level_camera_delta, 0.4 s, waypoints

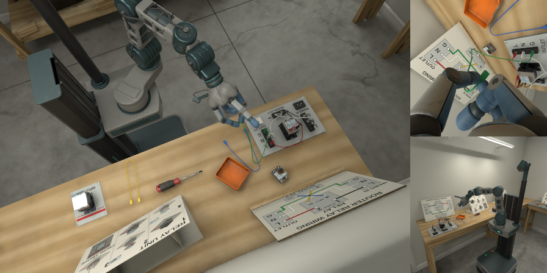R 51 884 415, 45 70 -55, 77 0 64, 0, tips 0 -9 157, -23 0 98, 0 10 156, -127 0 135. Base. Camera 1996, -7 92 38, 100 7 0

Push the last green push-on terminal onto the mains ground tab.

R504493493499500499500t500511494i500500500m500489494r500500500 B500500500
